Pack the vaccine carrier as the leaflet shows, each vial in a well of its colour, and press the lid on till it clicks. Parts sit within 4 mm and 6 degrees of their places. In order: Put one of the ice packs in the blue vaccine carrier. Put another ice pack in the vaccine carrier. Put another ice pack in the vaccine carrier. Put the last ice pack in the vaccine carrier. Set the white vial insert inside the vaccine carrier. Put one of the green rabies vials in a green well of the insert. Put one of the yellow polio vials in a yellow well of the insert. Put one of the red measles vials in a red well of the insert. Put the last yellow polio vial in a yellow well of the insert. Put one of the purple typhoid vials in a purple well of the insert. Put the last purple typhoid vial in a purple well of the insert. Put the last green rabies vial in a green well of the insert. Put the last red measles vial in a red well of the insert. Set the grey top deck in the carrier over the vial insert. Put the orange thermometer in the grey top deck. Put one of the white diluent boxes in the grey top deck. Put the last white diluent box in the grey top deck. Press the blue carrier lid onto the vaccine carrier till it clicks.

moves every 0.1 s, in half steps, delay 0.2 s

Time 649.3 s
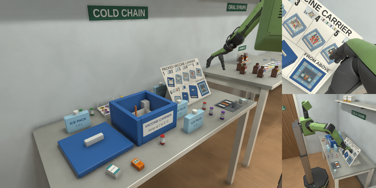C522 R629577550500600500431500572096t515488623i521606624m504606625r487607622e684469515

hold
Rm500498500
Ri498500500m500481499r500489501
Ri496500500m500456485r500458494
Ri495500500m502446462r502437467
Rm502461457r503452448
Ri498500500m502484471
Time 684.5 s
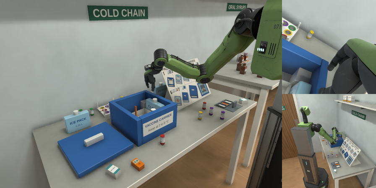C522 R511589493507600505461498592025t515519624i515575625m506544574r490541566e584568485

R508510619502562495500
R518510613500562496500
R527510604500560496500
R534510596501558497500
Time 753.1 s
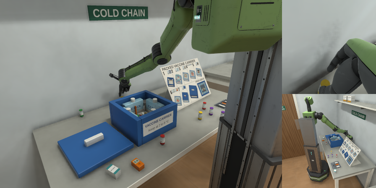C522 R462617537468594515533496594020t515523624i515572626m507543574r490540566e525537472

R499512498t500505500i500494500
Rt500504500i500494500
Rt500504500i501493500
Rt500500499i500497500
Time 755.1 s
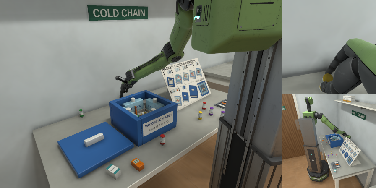C522 R463615525462593503486492599007t515531624i516561625m507544564r490542556e544534479

R513474461501442502500
R512464459500440500500
R511458456499438498500
R506446449498430496500
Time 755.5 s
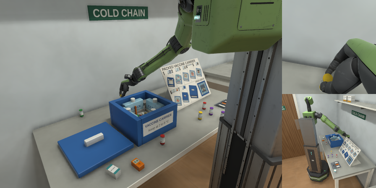C522 R465609516463592487448491585007t516531624i516561625m507544563r490542556e552523487

R502436440498420495500
R495430430499412492500
R491426425500408491500
R488426420501406493500
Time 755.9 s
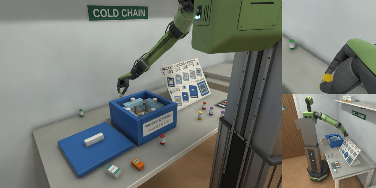C522 R466597503479593470410494544007t516531624i516561625m507544563r490542556e548503496

R489426417500406496500
R500436412498410496500
R513450411497418499500
R535476407496432500500
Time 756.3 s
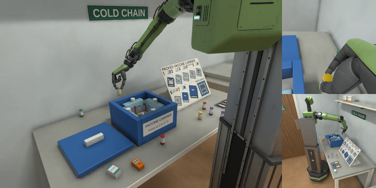C522 R465583486506594465402498479007t516531624i516561625m507544563r490542556e532485498

R554502410496448500500
R571530420497468499500
R580548433503486501500
R585556440503504501500
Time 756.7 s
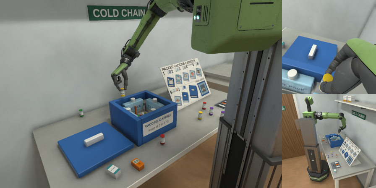C522 R476583467519593468418498443007t516531624i516561625m507544563r490542556e526481497

R585552440500518500500
R582548443496534495500
R574544454492548493500
R559548476497556493500
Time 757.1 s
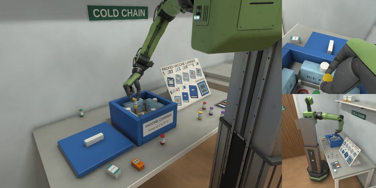C522 R493594455516593466412498453007t516531624i516561625m507544563r490542556e540490499

R542552496504558494500
R529548507509548496500
R521536508510532498500
R511520504508516499500
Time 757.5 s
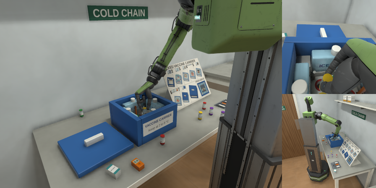C522 R503605452506593463401502490007t516531624i516561625m507544563r490542556e564503495

hold
hold
hold
R500500500
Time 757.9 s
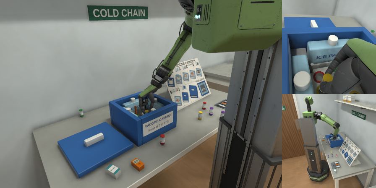C522 R504607453504594466400503497007t516531624i516561625m507544563r490542556e568506492

hold
R500492500e496490502
R500478500e496478502
R500470500e498468501
R502474499e500472500
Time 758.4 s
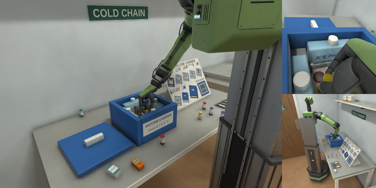C522 R504606453504594466400503497007t516531624i516561625m507544563r490542556e568504492

hold
hold
hold
hold
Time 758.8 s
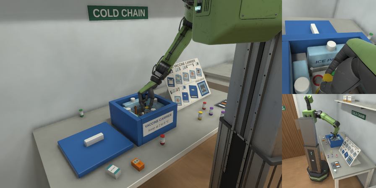C522 R504602453504594466400503497007t516531624i516561625m507544563r490542556e568501492

hold
R498510501499508503500
R499522503500516504500
R503532501500520504500
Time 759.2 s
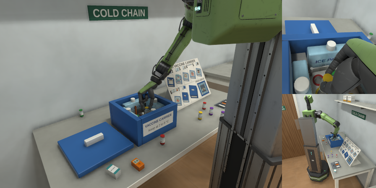C522 R504602453504594466400503497007t516531624i516561625m507544563r490542556e569502492

R508532499502518504500
R505522498503512501500
hold
hold
